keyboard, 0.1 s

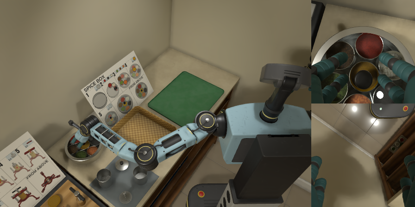R 733 906 893, 0 100 0, -100 0 -1, 112, tips 19 -66 131, 19 66 131, -19 66 131, -19 -66 131. L -394 1075 714, -45 87 22, 42 0 91, 43, tips 19 30 131, 19 -29 131, -19 -30 131, -19 31 131. Base. Camera 1986, 0 74 67, 100 0 0

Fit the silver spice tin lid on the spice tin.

L> d2 r16 s1 z56 thumb 0 10 0 index 0 -11 0 middle 0 -11 0 ring 0 11 0
